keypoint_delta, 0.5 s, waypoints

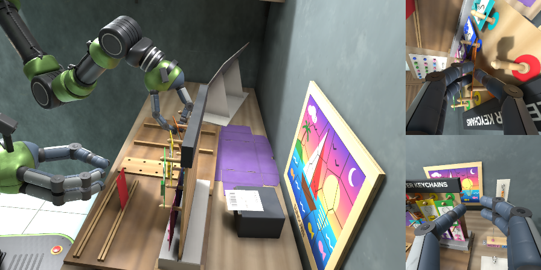R -135 293 371, 99 8 11, 11 0 -99, 22, tips 0 -20 145, 12 19 147, -12 19 146. L -31 347 623, 31 85 -42, 94 -23 23, 0, tips 0 8 145, 12 -7 146, -12 -7 146. Base. Camera 614, 5 50 86, 100 -9 0

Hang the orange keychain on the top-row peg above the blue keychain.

R500500500500500496500500504t500500500i500500500m500500500 L498502498505499504505499503t500499500i500501499m500501500 B500500500
